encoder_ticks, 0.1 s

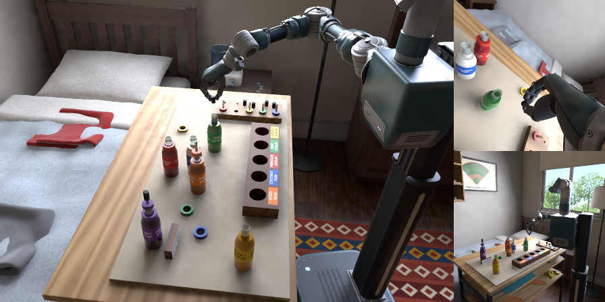R joints 66 83 -70 113 60 -60 46, 513 -368 199, 0 0 -100, 99 -15 0, 7, tips 15 37 123, 23 58 125, 7 59 124, -10 42 56, -22 42 51. Torso joints 721. Base. Camera 630 845 934, -11 -77 -63, -99 13 2
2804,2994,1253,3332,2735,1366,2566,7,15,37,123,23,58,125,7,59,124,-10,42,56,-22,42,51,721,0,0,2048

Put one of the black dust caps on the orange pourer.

2863,2916,1235,3356,2708,1280,2632,0,16,45,121,23,54,123,6,54,123,-10,42,56,-21,41,52,718,0,0,2048
